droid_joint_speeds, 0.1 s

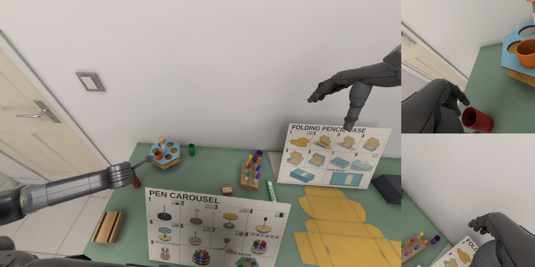R joints 88 70 -51 117 87 -91 30, 404 -300 459, 0 0 -100, 97 26 0, 96, tips 15 -12 123, 21 106 124, 4 106 125, -13 107 122, -28 104 102. L joints 32 66 -68 123 18 -86 108, 355 343 74, 0 0 -100, -70 -71 0, 31, tips 15 -15 124, 15 -79 125, 6 -44 74, -10 -41 66, -22 -39 59. Torso joints 397. Base. Head 5 46. Camera 71 7 691, 69 6 -72, 9 -100 0

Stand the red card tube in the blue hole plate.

[0.00, 0.00, 0.00, 0.00, 0.00, 0.00, 0.00, 0.00, 0.000, 0.000, 0.000, 0.000, 0.000, 0.000, 0.000, 0.000, 0.000, 0.000, 0.000, 0.000, 0.000, 0.000, 0.000, 0.00, 0.00, 0.00, 0.00, 0.00, 0.00, 0.00, 0.85, 0.000, -0.036, 0.000, 0.000, 0.041, 0.000, 0.000, 0.000, 0.000, 0.000, 0.000, 0.000, 0.000, 0.000, 0.000, 0.000, 0.000, 0.000, 0.00, 0.00, 0.00]
